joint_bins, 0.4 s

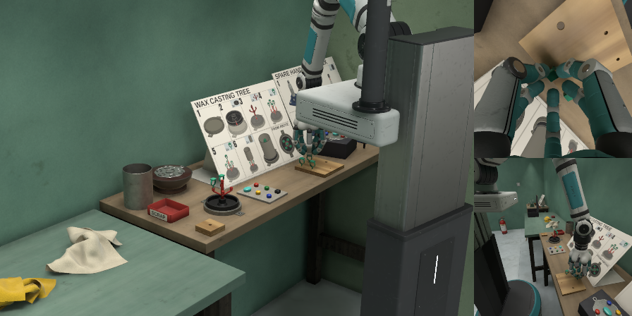R joints 24 61 96 -10 21 -115, 540 -233 59, 1 -8 -100, -18 98 -8, 25, tips 0 -21 146, 20 -6 146, 12 17 146, -12 17 147, -19 -6 147. Torso joints 862. Base. Camera -1045 1407 865, 72 -60 -35, -64 -77 1

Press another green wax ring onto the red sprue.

128 133 125 127 126 129 26 128 132 128 125 129 128 127 126 128 130 125 128 132 130 128 128 128 128 128
